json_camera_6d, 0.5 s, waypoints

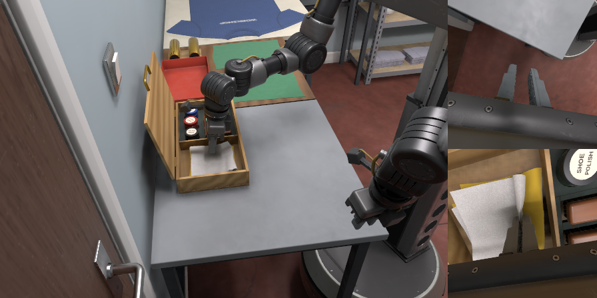R -37 -3 1084, -11 76 64, -10 -65 75, 3. L 285 146 731, -1 57 82, 95 -25 18, 20. Camera 1553, -6 -75 -66
{"right": {"position": [-0.037, -0.003, 1.084], "rotation": [-0.989, -0.017, -0.146, -0.099, -0.653, 0.751], "gripper": 0.003}, "left": {"position": [0.285, 0.146, 0.731], "rotation": [-0.307, -0.786, 0.536, 0.952, -0.246, 0.183], "gripper": 0.020}}

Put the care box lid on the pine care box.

{"right": {"position": [-0.038, -0.011, 1.086], "rotation": [-0.988, -0.022, -0.154, -0.101, -0.664, 0.741], "gripper": 0.020}, "left": {"position": [0.285, 0.146, 0.731], "rotation": [-0.307, -0.787, 0.536, 0.952, -0.246, 0.183], "gripper": 0.020}}
